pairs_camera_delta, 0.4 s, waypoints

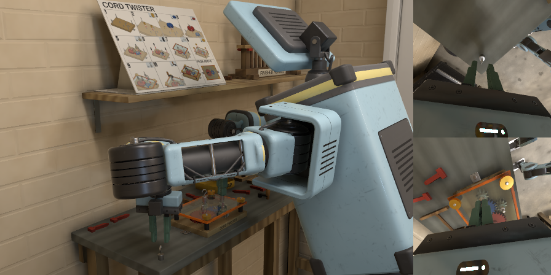R 51 179 1384, 0 98 20, 65 15 -74, 3. L -120 259 1088, 1 98 20, 99 2 -15, 23. Base. Camera 540, -1 -98 -21

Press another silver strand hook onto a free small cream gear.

R: position x=+0 y=-6 z=-1 rotation rx=+0.2 ry=+0.0 rz=-0.2 grip=-3 | L: position x=+0 y=-1 z=+0 | base forward=+0 left=+0 turn_left=+0.0
